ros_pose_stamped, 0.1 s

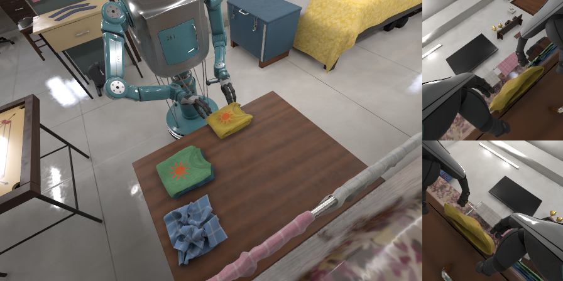R 504 -77 732, 76 19 -62, 60 16 78, 69, tips 15 5 125, 22 89 126, 4 89 125. L 504 70 732, 76 -19 -62, -60 15 -78, 71, tips 16 -4 124, 21 -89 125, 4 -89 125. Base. Camera 1131 -319 1430, -55 21 -81, 51 85 -12
right_pose: {position: {x: 0.5037, y: -0.0770, z: 0.7317}, orientation: {x: 0.552, y: 0.712, z: 0.342, w: 0.267}}
right_gripper: {position: 0.0689}
right_thumb: {thumb_x: 0.0146, thumb_y: 0.0052, thumb_z: 0.1246}
right_index: {index_x: 0.0216, index_y: 0.0889, index_z: 0.1255}
right_middle: {middle_x: 0.0040, middle_y: 0.0891, middle_z: 0.1252}
left_pose: {position: {x: 0.5041, y: 0.0703, z: 0.7322}, orientation: {x: -0.554, y: 0.710, z: -0.342, w: 0.268}}
left_gripper: {position: 0.0708}
left_thumb: {thumb_x: 0.0156, thumb_y: -0.0035, thumb_z: 0.1242}
left_index: {index_x: 0.0209, index_y: -0.0894, index_z: 0.1252}
left_middle: {middle_x: 0.0043, middle_y: -0.0893, middle_z: 0.1253}
base: {forward: 0.0000, left: 0.0000, turn_left: 0.000}

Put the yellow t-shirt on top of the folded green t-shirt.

right_pose: {position: {x: 0.5126, y: -0.0745, z: 0.7307}, orientation: {x: 0.552, y: 0.711, z: 0.343, w: 0.267}}
right_gripper: {position: 0.0637}
right_thumb: {thumb_x: 0.0156, thumb_y: 0.0102, thumb_z: 0.1246}
right_index: {index_x: 0.0206, index_y: 0.0859, index_z: 0.1256}
right_middle: {middle_x: 0.0040, middle_y: 0.0871, middle_z: 0.1252}
left_pose: {position: {x: 0.5123, y: 0.0668, z: 0.7312}, orientation: {x: -0.554, y: 0.710, z: -0.342, w: 0.268}}
left_gripper: {position: 0.0641}
left_thumb: {thumb_x: 0.0156, thumb_y: -0.0095, thumb_z: 0.1242}
left_index: {index_x: 0.0209, index_y: -0.0854, index_z: 0.1252}
left_middle: {middle_x: 0.0043, middle_y: -0.0873, middle_z: 0.1253}
base: {forward: 0.0002, left: 0.0001, turn_left: 0.000}
